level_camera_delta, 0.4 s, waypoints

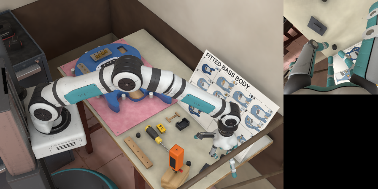R 299 1296 843, 0 100 0, 82 0 58, 42, tips 0 -23 147, 113 -36 129, 19 26 150, -19 26 150, -113 -37 129. Base. Camera 1354, -1 74 67, 100 2 0

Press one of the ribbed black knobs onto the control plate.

R503502502500500500487t500500500i500500500m494492497r505493498l500500500 B500500500
